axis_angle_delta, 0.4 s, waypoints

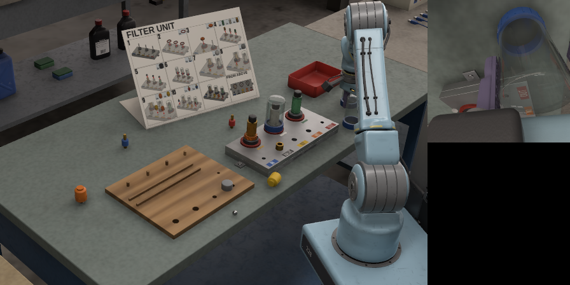R -145 -534 913, -1 -1 -100, -41 91 0, 65. Base. Camera 802 1040 1918, -26 -80 -55, -96 29 4

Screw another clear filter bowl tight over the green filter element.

position: 0.0 0.0 0.1; rotation: -0.16 0.42 -0.89 0.3; gripper: 4.4
base: 0.0 0.0 0.0
